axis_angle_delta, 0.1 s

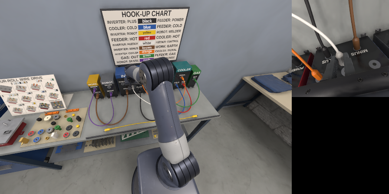R 648 166 159, 34 2 -94, -4 100 0, 17. Base. Head -8 48. Camera 20 143 718, 66 -9 -74, -14 -99 0

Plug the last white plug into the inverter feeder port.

position: 1.5 0.1 0.0; rotation: -0.17 -0.63 -0.75 0.7; gripper: 0.0
base: 0.0 0.0 0.0
